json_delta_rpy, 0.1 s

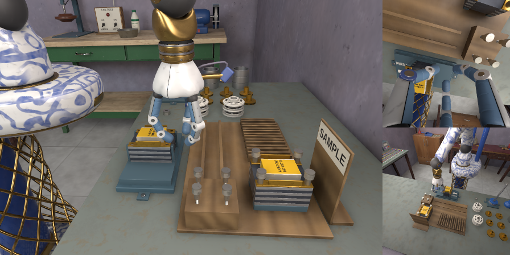R 477 -150 111, -1 2 -100, -28 -96 -1, 32, tips 0 -24 146, 20 12 146, -21 12 146. Base. Camera 541 -579 355, -9 88 -47, 100 8 -3

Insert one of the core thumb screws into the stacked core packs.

{"arm": {"position": {"x": 9.4, "y": -18.1, "z": -1.2}, "rotation": {"roll": 0.1, "pitch": 0.1, "yaw": -1.3}, "grip": 0.20, "thumb": {"thumb_x": 0.0, "thumb_y": -2.4, "thumb_z": 2.1}, "index": {"index_x": 2.2, "index_y": 2.5, "index_z": 1.4}, "middle": {"middle_x": -2.2, "middle_y": 1.5, "middle_z": 1.4}}}
